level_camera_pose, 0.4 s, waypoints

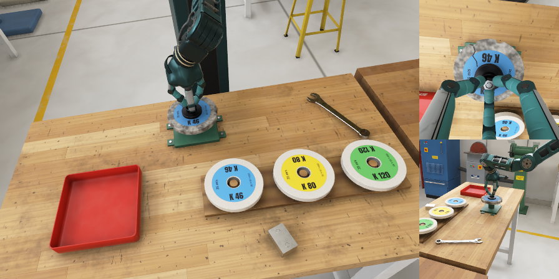R -106 574 607, 1 100 1, 95 0 -31, 15, tips 0 -16 152, 14 8 152, -13 8 152. Base. Camera 697, -7 77 63, 100 9 0
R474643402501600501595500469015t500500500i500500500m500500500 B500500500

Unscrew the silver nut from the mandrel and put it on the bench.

R474643402500600501582500558001t500512495i487493492m512493493
